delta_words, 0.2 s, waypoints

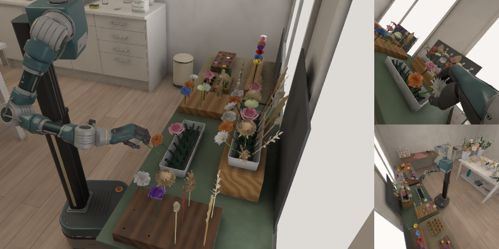R -162 726 878, 61 77 19, 72 -64 27, 35, tips 14 21 125, 21 71 125, 4 70 125, -12 65 122, -28 67 109. Base. Camera 893, 1 59 81, 100 -3 0

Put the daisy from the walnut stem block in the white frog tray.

R right 4 down 14 away 1 tipleft 1 close 2t500501500i500499501m500500500r500501500l500500500
